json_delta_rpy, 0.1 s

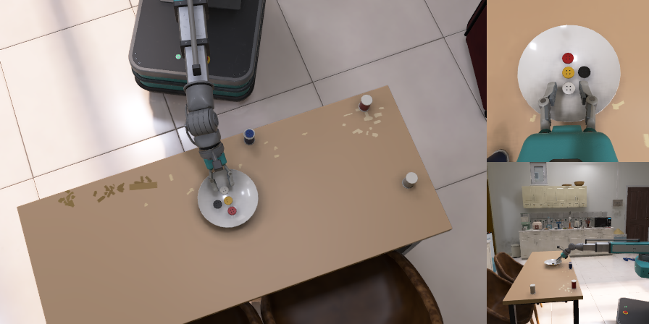R 834 226 793, 66 36 -66, 48 -88 0, 34. Camera 1360 360 2656, -31 -4 -95, -13 99 -1

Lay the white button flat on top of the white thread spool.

{"arm": {"position": {"x": -0.1, "y": -0.1, "z": 2.9}}}
